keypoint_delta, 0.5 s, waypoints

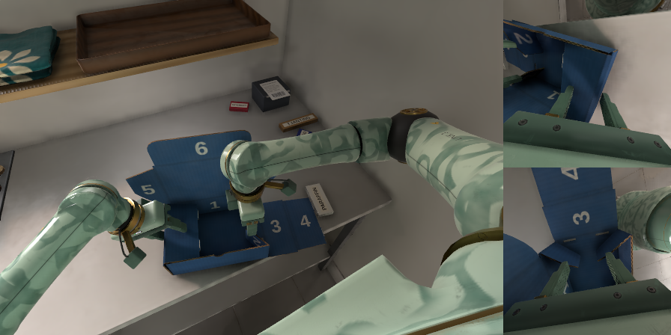R -8 540 279, 1 100 1, 21 1 -98, 68. L -190 546 244, 36 91 20, -91 39 -17, 50. Base. Camera 622, 0 78 63, 100 0 0

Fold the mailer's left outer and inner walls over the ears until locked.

R502510501500501501501500493 L515504494474496517470513516 B500500500
